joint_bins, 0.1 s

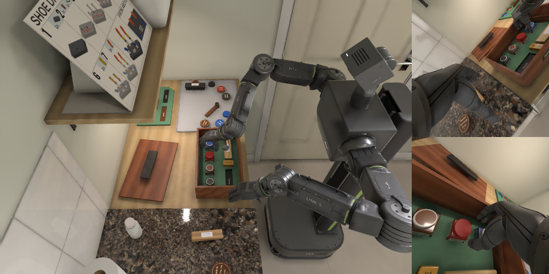R joints 103 11 -117 86 64 -73 105, 599 -21 73, 5 -2 -100, 93 -36 5, 46, tips 13 10 104, 20 69 106, 5 69 105, -8 33 55, -18 33 50. L joints -15 118 17 124 91 -43 36, 468 285 191, 0 0 -100, -97 25 0, 81, tips 13 10 103, 18 -89 104, 3 -90 105, -11 -90 102, -24 -88 86. Torso joints 733. Base. Camera 576 732 1088, 3 -63 -78, -100 -1 -3

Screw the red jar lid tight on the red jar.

132 131 131 131 130 129 121 165 128 128 128 128 128 128 128 128 128 128 128 128 128 128 128 128 128 128 128 128 128 128 255 128 128 128 128 128 128 128 128 128 128 128 128 128 128 128 128 128 128 128
